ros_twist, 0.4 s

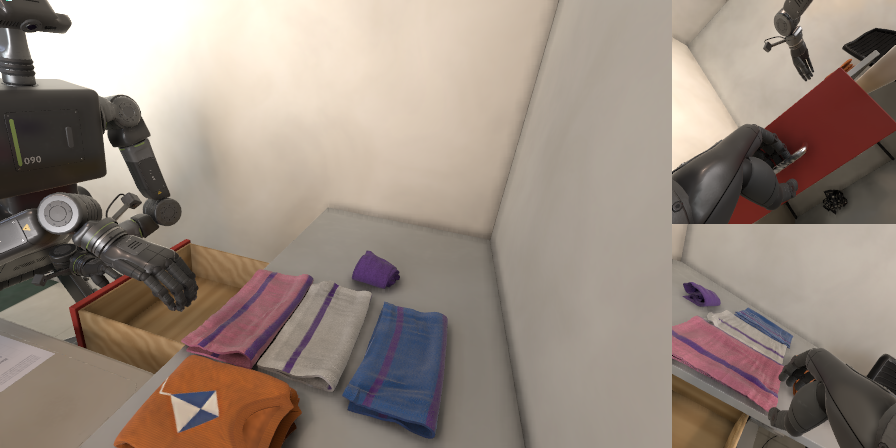R 632 -110 892, 31 19 -93, 93 15 34, 40, tips 15 20 124, 21 74 125, 4 75 125, -13 75 122, -27 77 109. L 276 15 692, 78 13 -62, -61 -8 -79, 28, tips 15 -26 124, 21 -68 125, 4 -68 125, -12 -68 122, -27 -71 109. Base. Camera 1110 -492 1304, -38 83 -40, 89 45 9

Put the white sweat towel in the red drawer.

right_twist: {linear: {x: 0.000, y: 0.000, z: 0.000}, angular: {x: 0.00, y: 0.00, z: 0.00}}
right_gripper: {position: 0.040}
right_thumb: {thumb_x: 0.000, thumb_y: 0.000, thumb_z: 0.000}
right_index: {index_x: 0.000, index_y: 0.000, index_z: 0.000}
right_middle: {middle_x: 0.000, middle_y: 0.000, middle_z: 0.000}
right_ring: {ring_x: 0.000, ring_y: 0.000, ring_z: 0.000}
right_little: {little_x: 0.000, little_y: 0.000, little_z: 0.000}
left_twist: {linear: {x: -0.034, y: -0.008, z: 0.025}, angular: {x: -0.04, y: -0.05, z: 0.00}}
left_gripper: {position: 0.027}
left_thumb: {thumb_x: 0.000, thumb_y: 0.000, thumb_z: 0.000}
left_index: {index_x: 0.000, index_y: 0.000, index_z: 0.000}
left_middle: {middle_x: 0.000, middle_y: 0.000, middle_z: 0.000}
left_ring: {ring_x: 0.000, ring_y: 0.000, ring_z: 0.000}
left_little: {little_x: 0.000, little_y: 0.000, little_z: 0.000}
cmd_vel: {linear: {x: 0.000, y: 0.000}, angular: {z: 0.000}}
